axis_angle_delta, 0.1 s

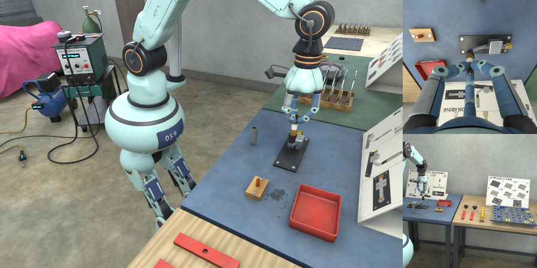R 522 57 161, 0 0 -100, 42 91 0, 5, tips 0 -11 146, 10 4 147, -9 5 146. Base. Camera 701 -571 518, -54 64 -55, 78 62 -4

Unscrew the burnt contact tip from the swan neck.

position: -0.1 0.0 0.1; rotation: 0.00 0.01 1.00 29.8; gripper: 0.0; thumb: 0.0 1.0 -0.5; index: -1.2 -0.8 -0.7; middle: 1.2 -0.5 -0.7
base: 0.0 0.0 0.0
